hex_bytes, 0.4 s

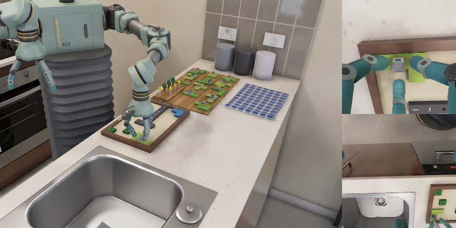R -447 461 997, 0 100 0, 87 0 50, 142, tips 0 -82 147, 71 41 147, -71 41 147. L -81 646 976, 1 100 -2, -100 1 3, 32, tips 0 24 147, 20 -12 147, -21 -12 146. Base. Camera 694, 2 49 87, 100 -5 0

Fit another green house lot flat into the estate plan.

8008008008008008000008008008008008008008008008004FB5F86E580C7FC724C71800800800800800800800800800800800800
